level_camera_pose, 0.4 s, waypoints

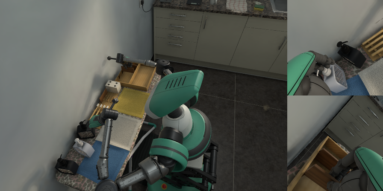R -197 1054 1222, 6 100 5, 25 -6 97, 2, tips 15 37 125, 22 54 126, 4 54 125, -12 53 121, -27 49 109. L -289 911 542, 0 100 0, 95 0 -30, 96, tips 15 12 123, 21 -106 124, 4 -106 125, -13 -107 122, -28 -104 102. Base. Camera 1903, -4 76 65, 100 5 0
R451764555506600505525494597002t500500500i500500500m500500500r500500500l500500500 L428728385500600500595500470096t500500500i500500500m500500500r500500500l500500500 B500500500

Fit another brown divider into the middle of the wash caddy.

R451767555506600505525494597000t503513496i498488495m500498499r500499500
